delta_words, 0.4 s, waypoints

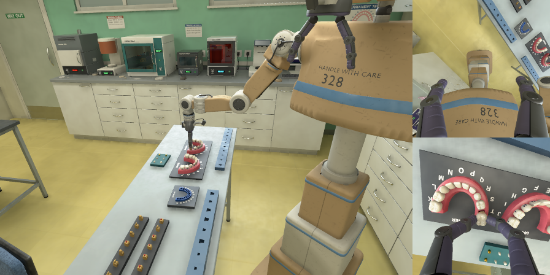R -102 615 1099, 0 100 -1, 2 -1 -100, 14, tips 0 -15 145, 0 15 146. L 274 104 594, 0 100 0, -67 0 75, 126, tips 0 75 146, 0 -74 147. Base. Camera 679, -1 46 89, 100 3 0

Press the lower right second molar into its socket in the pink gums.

R down 20 close 14t500526486i500461476 L right 0 tipaway 0 B500500500
